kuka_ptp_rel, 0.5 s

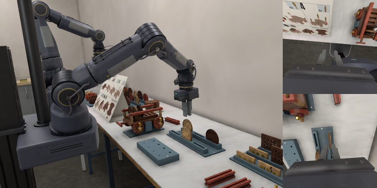R joints 9 59 26 70 -47 65 -60, 594 -164 109, 0 0 -100, 100 0 0, 14. L joints 63 -11 59 119 -12 65 0, 319 264 292, 0 0 -100, -1 -100 0, 26. Torso joints 563. Base. Camera -44 -1048 440, 41 89 -20, 90 -43 -8

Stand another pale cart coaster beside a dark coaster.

R: PTP_REL {A1 0.13, A2 1.60, A3 -0.71, A4 -0.07, A5 -0.59, A6 -1.57, A7 0.32}
R: GRIP(19.7)
L: PTP_REL {A1 0.02, A2 0.06, A3 0.06, A4 -0.03, A5 -0.05, A6 0.02, A7 0.07}
